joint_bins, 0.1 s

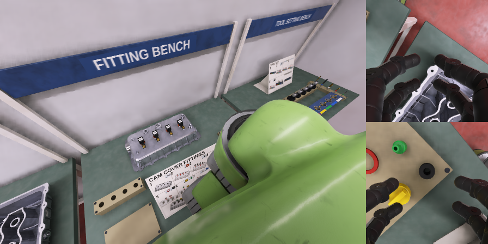R joints 93 -27 86 39 139 121 -82, 62 -590 100, 0 0 -100, -61 79 0, 67, tips 18 -42 144, 18 42 144, -18 42 144, -18 -42 144. L joints 76 -51 90 72 58 -146 -84, 151 490 167, 0 0 -100, -41 91 0, 16, tips 18 16 147, 18 -16 147, -18 -16 147, -18 17 147. Torso joints 842. Base. Head -38 52. Camera 90 -47 808, 49 -38 -78, -61 -79 0

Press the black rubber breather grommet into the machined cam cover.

128 129 125 128 129 126 129 135 128 129 126 128 127 126 128 127 126 128 130 126 128 128 128 128 128 128 128 34 128 128 128 128 128 128 128 128 128 128 128 128 128 128 128 128 128 128
